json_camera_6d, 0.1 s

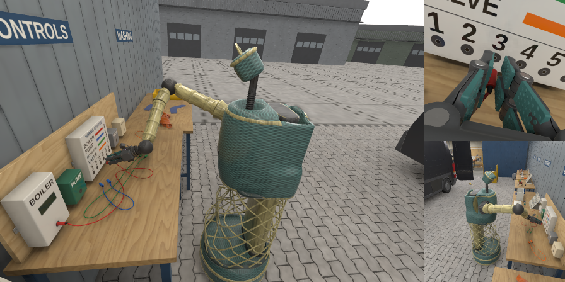R -614 113 1151, -94 32 6, -11 -48 87, 14. Base. Camera 753, 6 -88 -47
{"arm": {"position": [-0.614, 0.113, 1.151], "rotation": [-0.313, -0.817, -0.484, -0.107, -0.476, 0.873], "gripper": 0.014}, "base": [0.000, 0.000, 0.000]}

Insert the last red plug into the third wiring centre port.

{"arm": {"position": [-0.625, 0.112, 1.149], "rotation": [-0.312, -0.817, -0.484, -0.108, -0.476, 0.873], "gripper": 0.000}, "base": [0.000, 0.000, 0.000]}
